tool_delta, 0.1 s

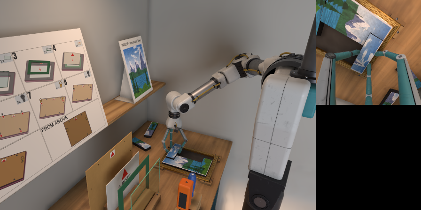R 105 742 1085, 2 100 0, -91 2 41, 47, tips 0 -37 199, 22 15 198, -22 15 198. Base. Camera 775, 1 40 91, 100 -3 0

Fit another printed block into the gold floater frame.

R498502504500500500485t500515497i497490498m502489498 B500500500
